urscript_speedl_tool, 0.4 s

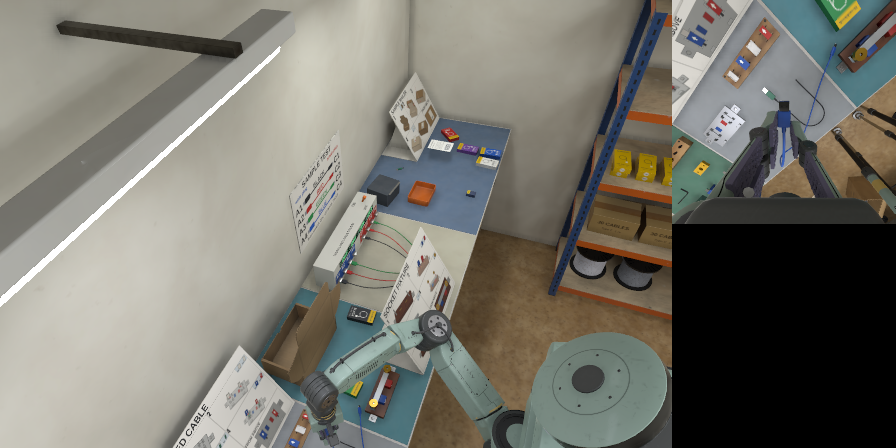R -123 1308 523, 0 100 0, 95 0 32, 15. Base. Camera 1517, -6 70 71, 100 8 0

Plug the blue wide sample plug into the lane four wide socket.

speedl(in_tool([0.000, 0.000, 0.000, 0.00, 0.00, 0.00]), a=5)
rq_move(254)
set_base([0.000, 0.000, 0.000])
